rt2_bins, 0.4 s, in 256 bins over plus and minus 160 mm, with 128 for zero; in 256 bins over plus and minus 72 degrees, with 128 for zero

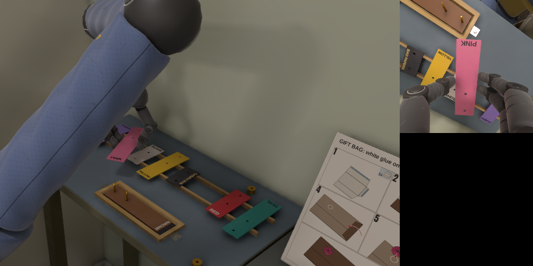R 568 113 77, 1 0 -100, -68 73 -1, 46, tips 0 -35 177, 15 34 178, -15 34 178. Base. Camera 90 -1007 775, 46 74 -48, 86 -51 4

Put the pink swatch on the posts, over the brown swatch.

0 114 89 128 128 128 157 183 128 128 128 128 128 128 128 128 128 128 128 128
